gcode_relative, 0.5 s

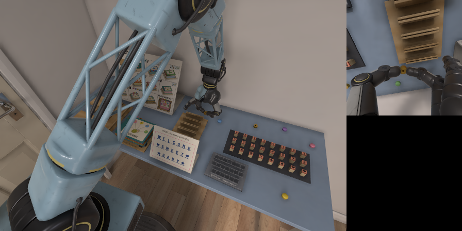R 703 -191 870, 1 3 -100, 33 94 3, 11, tips 0 -20 157, 30 104 172, 0 14 160, -30 98 175. Base. Camera 51 -281 1540, 63 26 -73, 34 -94 -4

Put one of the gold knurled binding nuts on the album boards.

G91 G1 X-79.7 Y85.0 Z35.2 A0.2 B0.1 C27.5 S0.0
M100 (index) 0.0 -4.8 1.7
M100 (ring) 0.0 -2.4 0.9
